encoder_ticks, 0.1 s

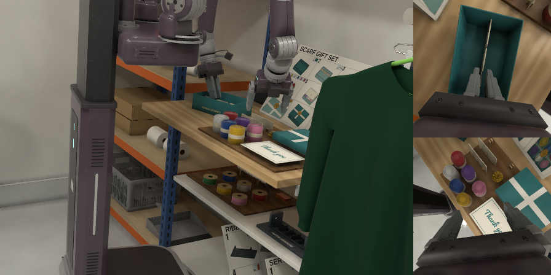R joints 44 24 43 103 48 36 15, 310 -297 148, 13 48 -87, 97 -25 1, 94. L joints 14 26 63 94 114 23 -8, 342 177 56, 19 -33 -93, -86 -50 0, 16. Torso joints 803. Base. Camera -484 -1800 568, 36 88 -30, 93 -35 10
2551,2316,2537,3220,2591,2454,2219,94,2210,2344,2766,3123,3343,2313,1952,16,803,0,0,2048

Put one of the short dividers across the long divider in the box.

2552,2316,2537,3220,2591,2454,2218,94,2188,2279,2701,3226,3298,2303,2019,16,803,0,0,2048
